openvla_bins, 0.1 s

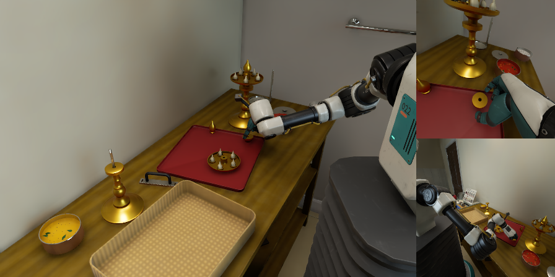R 171 -24 1283, -32 64 70, 59 -44 68, 34, tips 15 13 124, 15 81 126, 6 44 75, -10 40 67, -21 39 59. Base. Camera 728, -2 -84 -54

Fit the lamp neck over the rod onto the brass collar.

128 128 128 128 128 128 91 128 128 128 128 128 128 128 128 128 128 128 128 128 128 128 128 128 128
